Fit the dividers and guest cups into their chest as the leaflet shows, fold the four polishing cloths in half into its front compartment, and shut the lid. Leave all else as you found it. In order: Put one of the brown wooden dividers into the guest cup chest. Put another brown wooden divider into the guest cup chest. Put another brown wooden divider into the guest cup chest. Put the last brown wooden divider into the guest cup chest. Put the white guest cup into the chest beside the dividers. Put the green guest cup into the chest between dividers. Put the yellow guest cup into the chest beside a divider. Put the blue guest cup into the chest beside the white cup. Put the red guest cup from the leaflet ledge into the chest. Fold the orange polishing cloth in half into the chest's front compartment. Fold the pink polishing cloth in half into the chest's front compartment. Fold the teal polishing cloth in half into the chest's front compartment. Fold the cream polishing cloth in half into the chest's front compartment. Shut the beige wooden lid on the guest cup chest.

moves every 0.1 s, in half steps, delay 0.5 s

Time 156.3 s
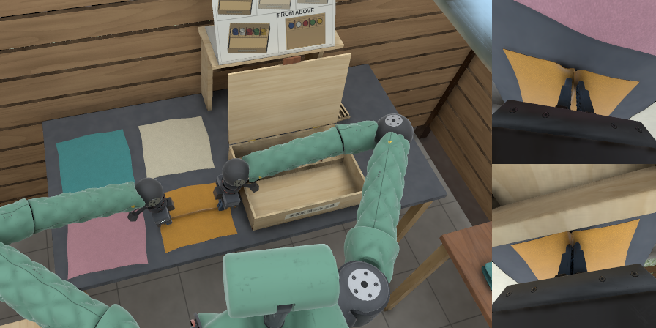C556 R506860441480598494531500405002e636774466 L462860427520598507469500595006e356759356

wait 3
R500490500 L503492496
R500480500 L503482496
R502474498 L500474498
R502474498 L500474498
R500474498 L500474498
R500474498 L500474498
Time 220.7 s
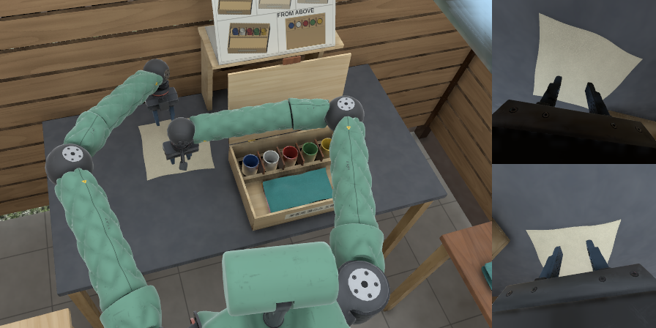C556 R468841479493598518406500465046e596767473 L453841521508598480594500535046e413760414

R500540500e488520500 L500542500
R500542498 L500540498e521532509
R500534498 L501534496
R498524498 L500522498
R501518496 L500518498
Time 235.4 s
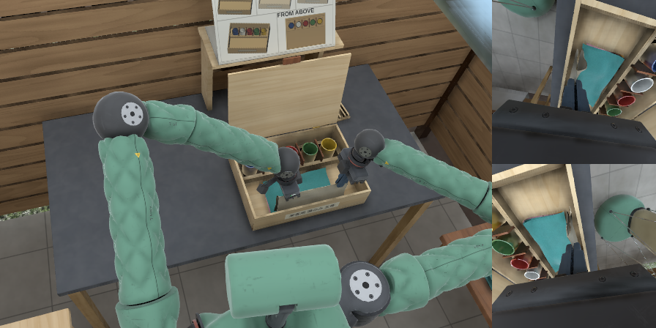C556 R603824449480598494530500405002e718772383 L561824436520598507470500596002e448700407

R490528527 L490528529
R490528527 L490528527
R490528527 L490528527
R490528529 L488530527e502528514
R490528529 L488530527e502528514
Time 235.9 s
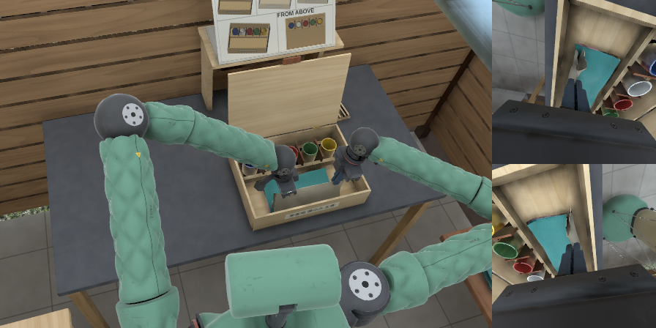C556 R601831456480598493530499405002e716773390 L558831443520598506470500596002e447706410

R490528527 L490528527e502530514
R490530527 L490528527e500532516
R490530527 L490530529e500532516
R490528529 L488530527e500534516
R490528527 L488530529e500534514
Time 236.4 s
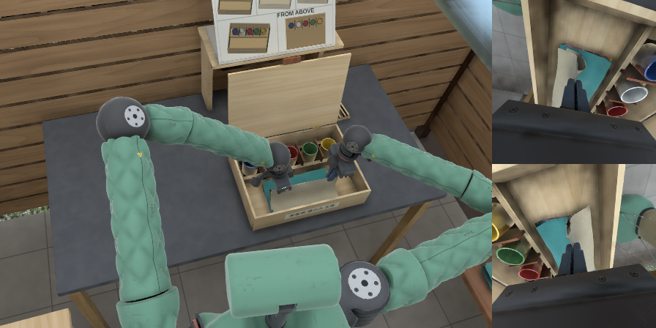C556 R598838463481598493530500405002e713774397 L556838450520598506470500596002e447713413

R490530527 L488530527e500534514
R490530527 L490530527e502534514
R490528527e483498530 L490528527e502534514
R490526525 L490528525e500532512
R493520521 L491522519
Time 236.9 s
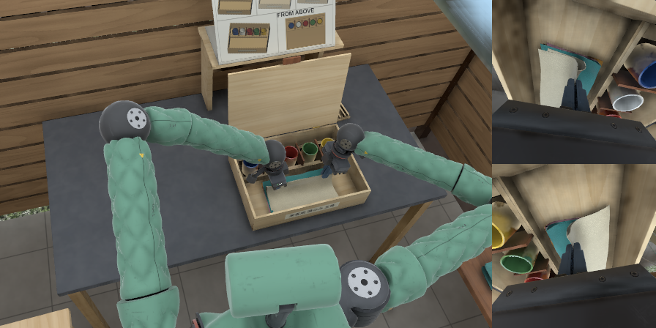C556 R596846471480598493530500405002e709775404 L554846458520598506470500596002e446720417

R495512509 L495512509
R498504502
hold
hold
hold
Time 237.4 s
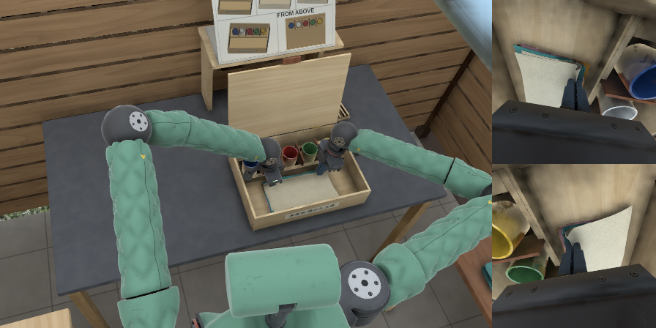C556 R594853478481598493530499405002e705776410 L551853465520598506470500596002e446727419

hold
hold
L498502500
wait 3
R500500498500500500528 L498500498500500500528
hold
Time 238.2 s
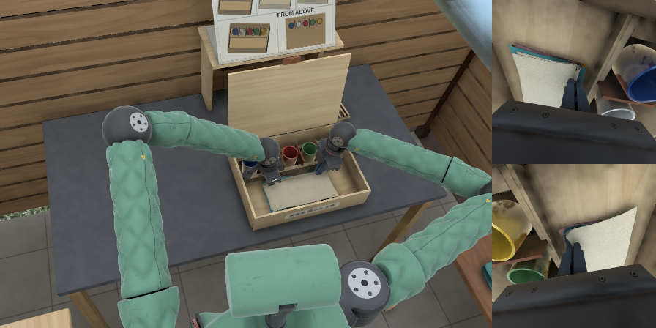C556 R594853479480598494530500405002e705776411 L551853466520598506470500596002e446727420

hold
hold
hold
hold
hold
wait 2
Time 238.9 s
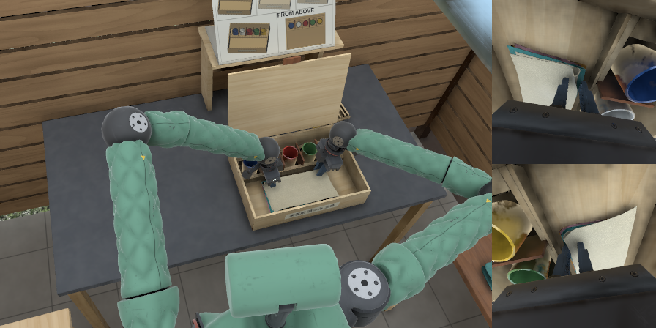C556 R594853479480598493530500405030e705776411 L551854466520598506470500596030e446727420

hold
R498500498
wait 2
R498488498 L501488496
R498476498 L501478496
R497470495 L499472496
R497472493 L497472495
R492468489 L491468491
R487462482 L487462482
R482454473 L482454471
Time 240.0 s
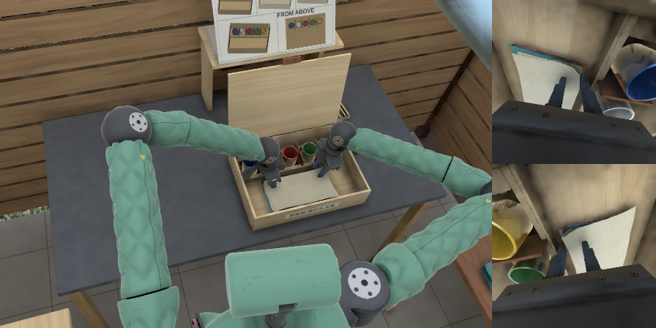C556 R594851479480598493530500405030e705775410 L551851466520598506470500595030e445726419

R479446467 L479446465
R477446464 L479446465e474460474
R478448468 L478450468
R483460475 L483460475
R487472480 L487472480
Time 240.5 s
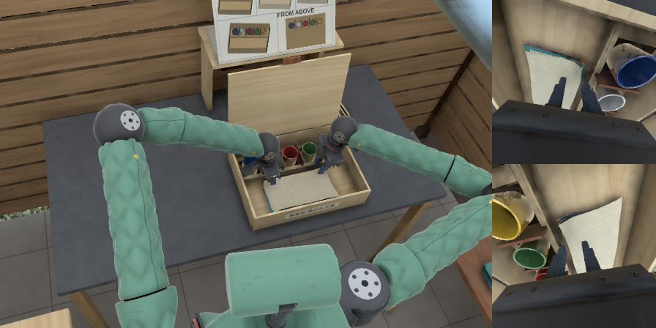C556 R591842476480598494530500405030e706774409 L549842462520598506470500595030e441720415

R492486489 L494484489
hold
hold
L498502498
R501498496502500500540 L498500498500500500540
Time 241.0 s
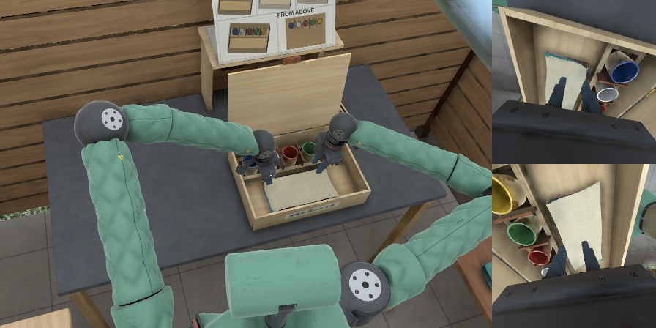C556 R587830469481598494530500405030e706773409 L544830456520598507470500595030e435711409

R513496496502500500540 L500494502502504500540
R529492498500500500540 L503484507502508502540
R547490499500500500540 L504474515503514507540
R561488499500500500540 L505466519505518507524
R575484499500500500536 L508456525505522509500
R585480498 L510448530506526511500
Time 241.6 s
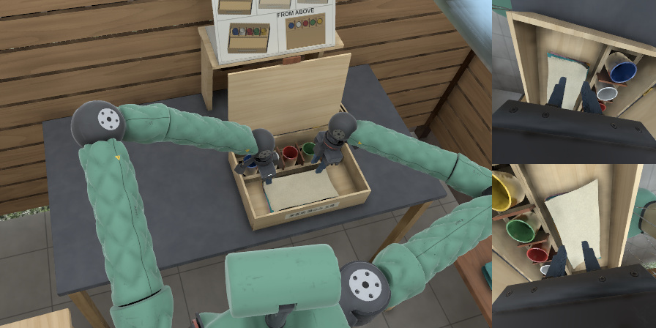C556 R587829468480598494530500405030e707772408 L544829455520598506470500596032e434710408

R589480499 L511442536506532511500e526490504
R589480499 L511436538508534513500e526488502
R589480499 L510436540508534513500e528492504
R589480499 L513436538508534513500e530492504
R591478499e519510442 L512434540508534513500e532490505
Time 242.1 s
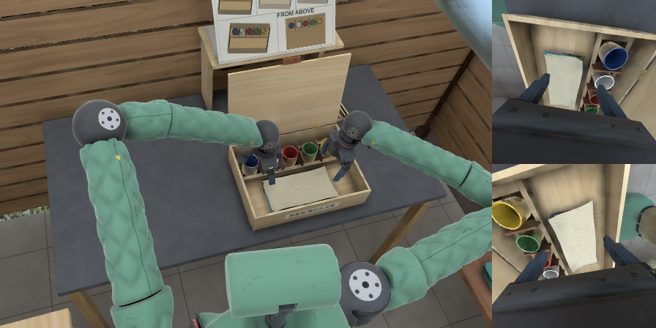C556 R602826468480598494530500405110e714772394 L546821461515599507486495599088e436709408

R589480499 L513434538508534513500e532490505
R591480499 L512434540508534513500e532492505
R589482499 L512436540506534513500e534492503
R589478499 L510436540508534513500
R589478499 L512432540508534513500
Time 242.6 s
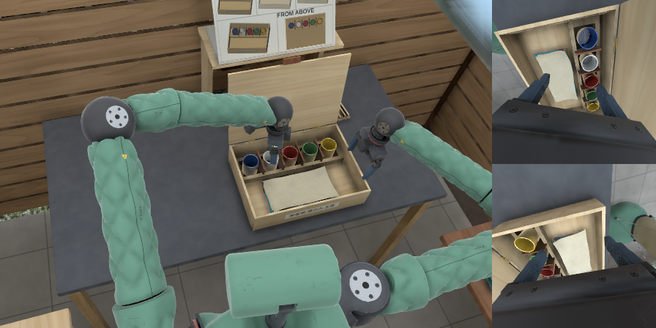C556 R625821469480598494530500405110e721773377 L549804471506599510517489598088e443705408

R585480496 L513434538508532511500
R581482498 L512434540508534511500
R569484500 L512434540508534513500
R553488500 L512436540508534513500
R539492498e501506492 L514436544508534513500e544494504
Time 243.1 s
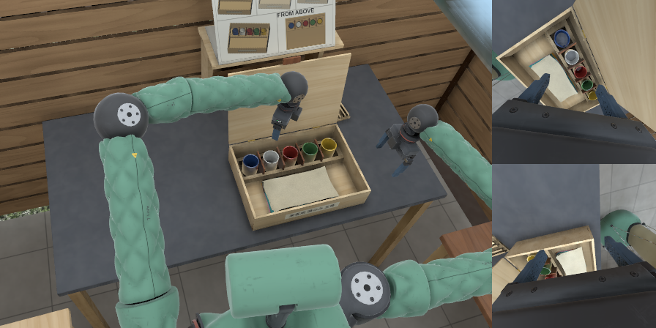C556 R649815469480598494530500405110e724775363 L552787482498599516548487587088e450702408

R527494498 L509438550506534513500e544496504
R512496498 L508442554506534513500
L507446560504532511500
L502454565503530509500
L500464567501526508500
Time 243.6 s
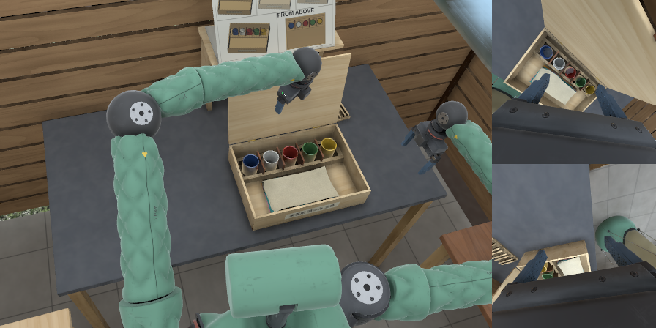C556 R667811469480598494530500405110e725775357 L556770493493597524573489567088e458700408

L497472564499522508500
L500478557499520506500
L498484542501516504500
L498486530501510504500
L498492514
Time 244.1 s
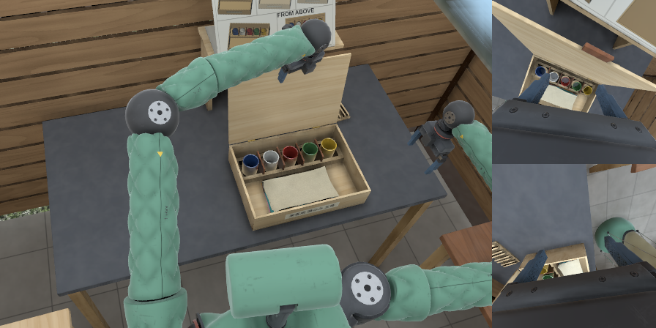C556 R670811469480598494530500405110e725776356 L558756510491595529590495543088e468703411

L499498504500502500500
hold
hold
hold
L499500496
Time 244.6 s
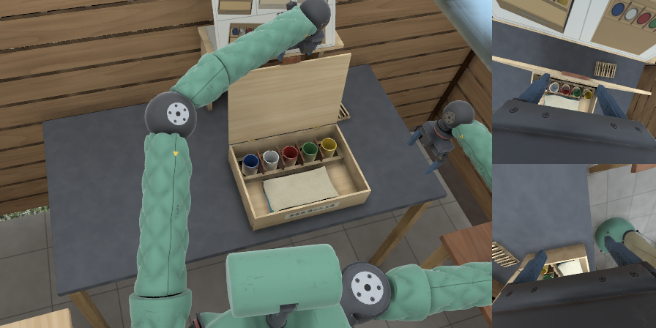C556 R670811469480598494530500405110e725776356 L558751522491595529595500530088e476707414

hold
L497500493
hold
L499498496
hold
hold
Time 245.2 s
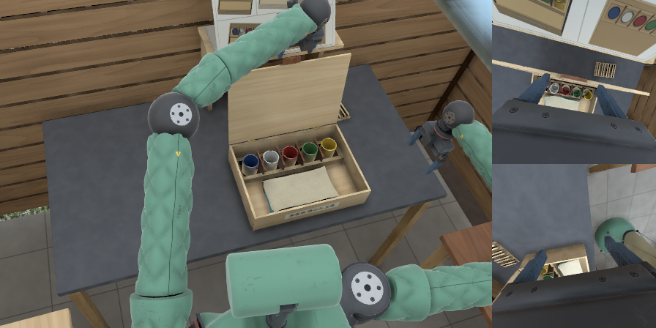C556 R670811469480598494530500405110e725776356 L558751522491595529595500530088e476708415

L498514500500500500488
L495530503
L495538507
L497536508
L497532504
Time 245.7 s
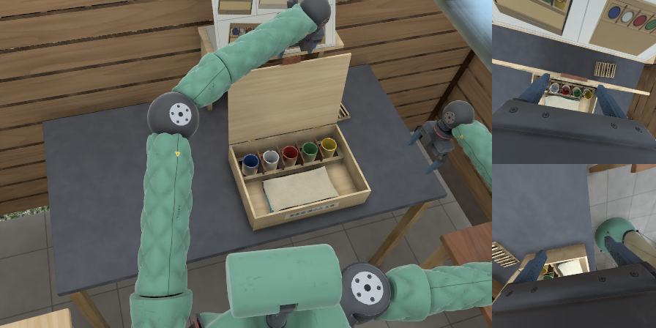C556 R670811469480598494530500405110e725776356 L558751522491595529595500530088e475707414

L498530502
L496518501e514510504
L498508500e516506502
hold
hold
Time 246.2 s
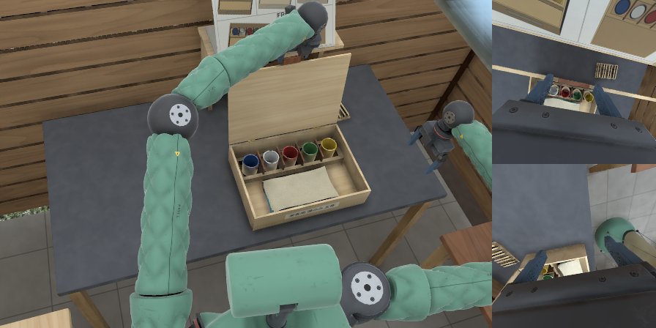C556 R670811469480598494530500405110e725776356 L558759524491595529595500530076e475711417

L499500496502500500494
hold
L499498496500500500500
L498500498500500500494
L498500498500500500494
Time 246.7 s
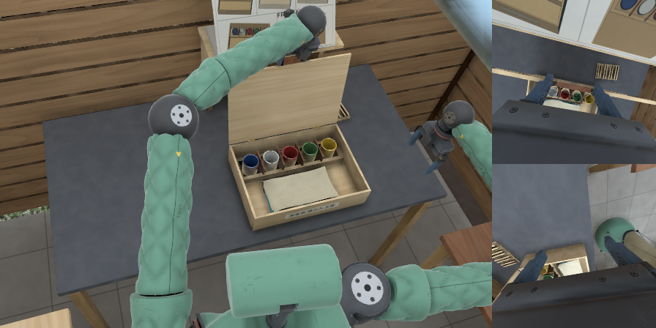C556 R670811469480598494530500405110e725776356 L557761525491595529595500530076e475712417

L499500496500500500494
L499500496500500500494
L499500496500500500494
hold
L499500496500500500494
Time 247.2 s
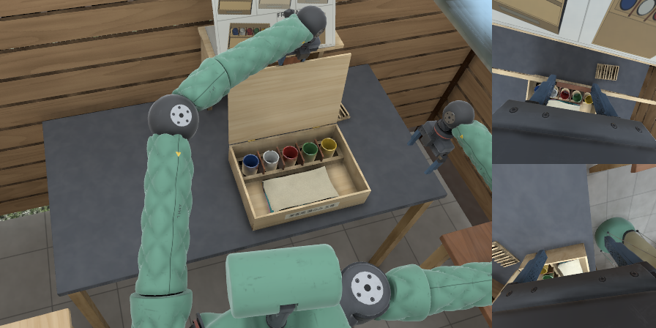C556 R670811469480598494530500405110e725776356 L557761525491595529595500530064e475712417

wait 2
L502498486
L506496475
L510494463
L510494457500500500500
L514494449
L514496445
L514498445
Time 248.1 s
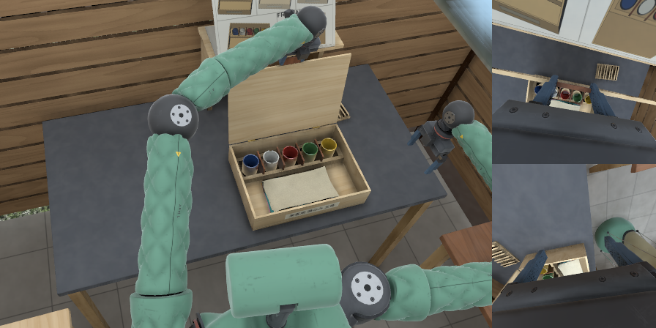C556 R670811469480598494530500405110e725776356 L558761524491595530595500530060e474710416

L514498445
L514500444500500500500
L514502444
L514504444e501482490
L514504445500500500500
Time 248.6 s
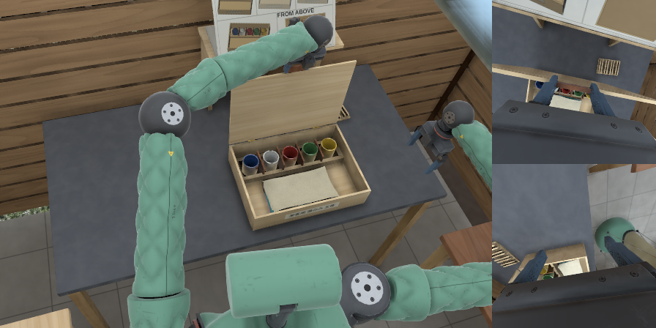C556 R670811469480598494530500405110e725776356 L561760513490595531595500530060e470705413

L514506445
L514506445
L514508445
L514510444500500500500
L514512445
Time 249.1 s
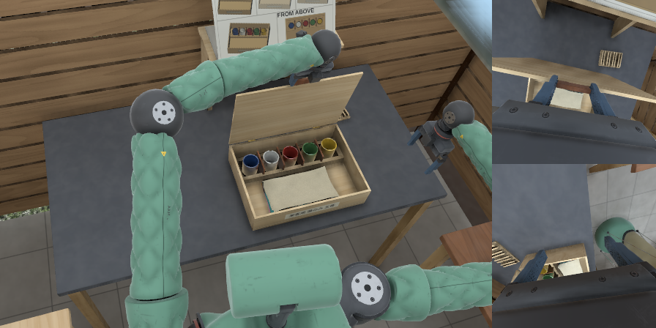C556 R670811469480598494530500405110e725776356 L565761499490594532595500530060e467699409

L514512447
L514514447e509492495
L514516447500500500500
L514518447
L514520447
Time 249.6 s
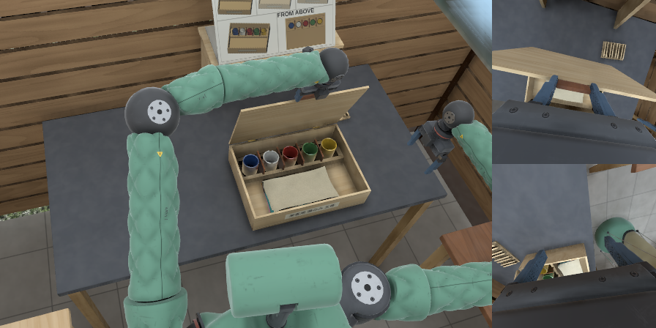C556 R670811469480598494530500405110e725776356 L569764486490594533595500530060e465695406

L514520449500500500500
L513522451
L513522453
L510520459
L509518467e514500500
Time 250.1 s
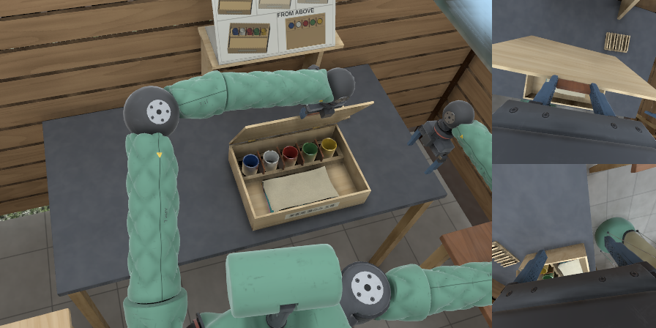C556 R670811469480598494530500405110e725776356 L573770474490594534595500530060e466693405

L506514473
L503506482
L501500490
L501498494500500500500
hold
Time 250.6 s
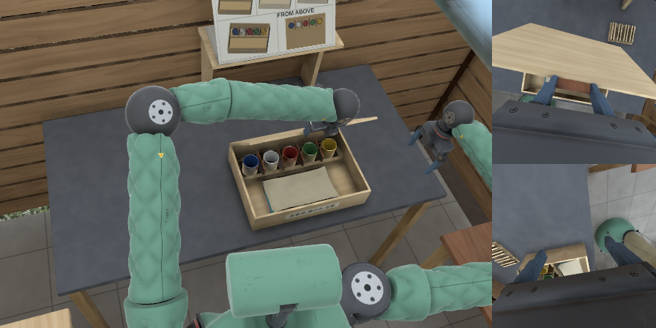C556 R670811469480598494530500405110e725776356 L576776464489593534595500530060e467691404

hold
L502502488
L505510481
L506516475
L506518473
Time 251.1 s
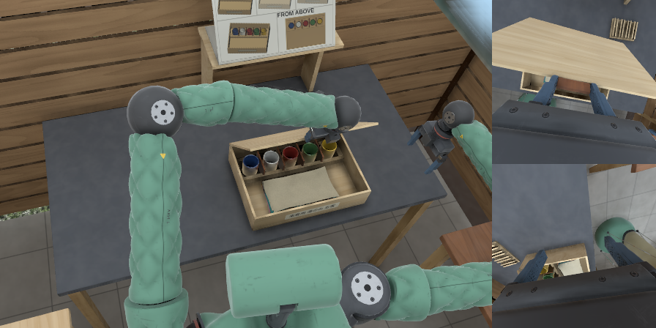C556 R670811469480598494530500405110e725776356 L577778462489593534595500530060e468691403

L509524469
L509528467
L510532463500500500500
L510536463
L510540461
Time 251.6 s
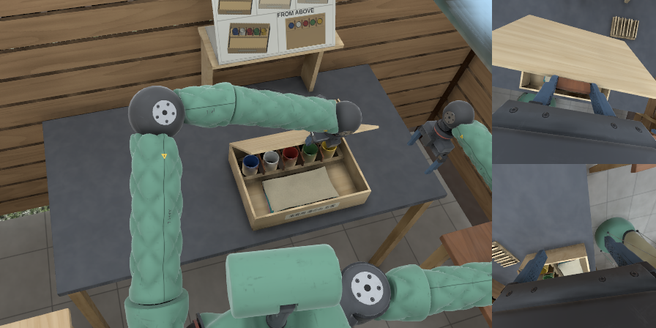C556 R670811469480598494530500405110e725776356 L578781459489593535595500530060e469691403

L510542463e525510508
L510544463500500500500
L509546465
L509546467
L509546469
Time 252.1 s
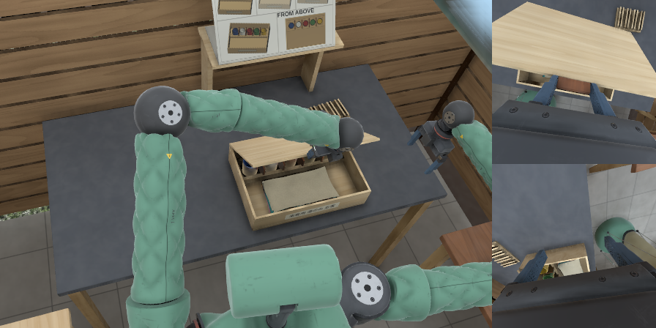C556 R670811469480598494530500405110e725776356 L580789451489593536595500530060e473692404

L508550471500500500500
L508550473
L506552475
L505554477e530522515
L505554479
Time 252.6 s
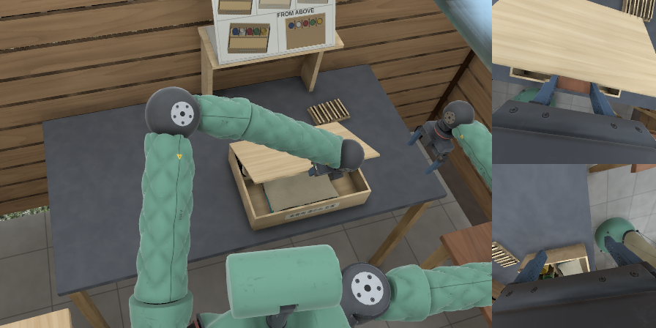C556 R670811469480598494530500405110e725776356 L583801443489592537595500530060e478693406

L505552481500500500500
L505556482
L502552484500500500500e514550528
L502550486e498566538
L502548488e499562534
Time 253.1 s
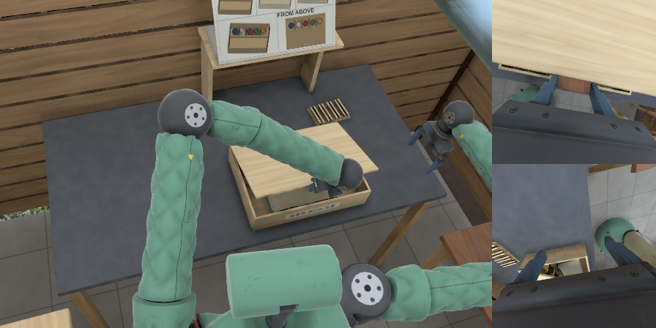C556 R670811469480598494530500405110e725776356 L585814438488592537595500530060e485697408

L501542490e497562534
L501536492500500500500e491568535
L501532494e487568532
L501530494e488560527
L499522494e489550523
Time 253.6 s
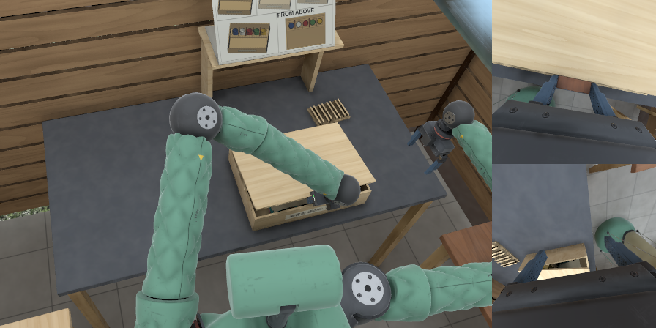C556 R670811469480598494530500405110e725776356 L585828435488592538595500530060e488708414

L499520496e489546521
L499514496
L499510496
hold
L501504496
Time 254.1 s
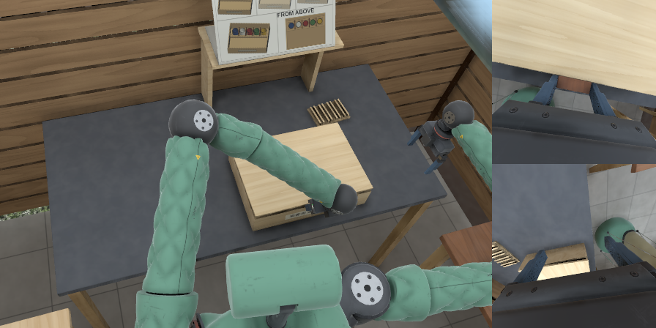C556 R670811469480598494530500405110e725776356 L586836434488591539595500530060e485721421

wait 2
L499506496500500500540
L499502496500500500540
L499502496498500500540
L499502496498500500540
L498500500500500500527
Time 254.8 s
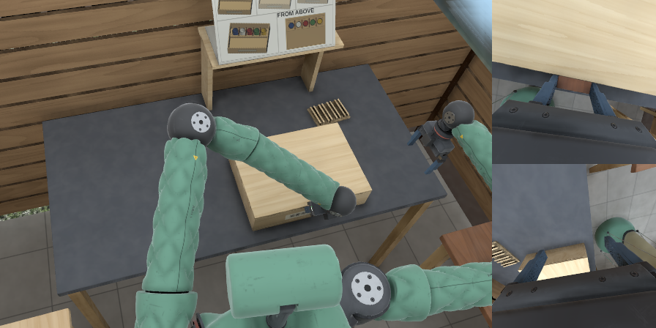C556 R670811469480598494530500405110e725776356 L586838434488591539595500530060e485724422

hold
hold
hold
hold
hold
L500502498
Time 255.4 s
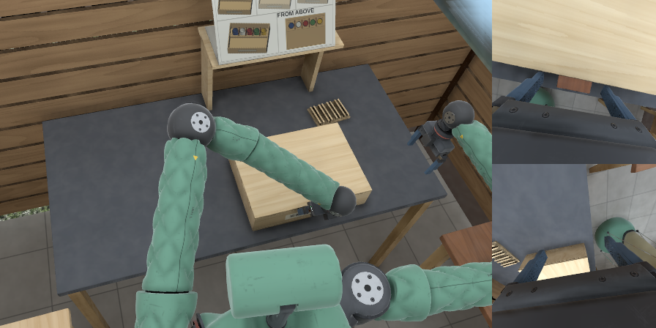C556 R670811469480598494530500405110e725776356 L586839434488591539595500530110e484725422

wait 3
L501484492498500498500
L502468484496500497500
L503456478496500499500
L504454474494500499500
L500452476494498497500
L487452476492498497500
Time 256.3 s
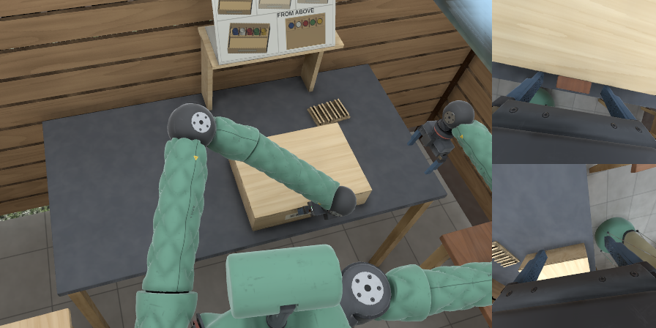C556 R670811469480598494530500405110e725776356 L586838433488592538595500530110e484724422

L467454477492498497500
L451458479492496497500
L430464482492492497500
L416466481492492497500
L408466482493492495500
